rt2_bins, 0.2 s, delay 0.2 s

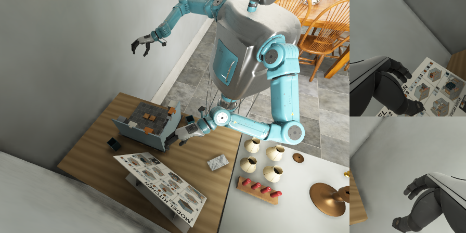R 548 -358 302, 52 -5 -85, 85 -9 52, 56, tips 15 11 124, 24 82 126, 7 82 125. L 550 357 302, 52 4 -85, -85 -8 -52, 56, tips 15 -11 125, 24 -82 125, 6 -82 125. Base. Camera 606 629 917, -14 -55 -82, -94 33 -6

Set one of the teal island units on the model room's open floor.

0 128 128 128 128 128 128 106 128 128 128 128 128 128 128 128 128 128 128 128 128 128 128 106 128 128 128 128 128 128 128 128 128 132 116 139
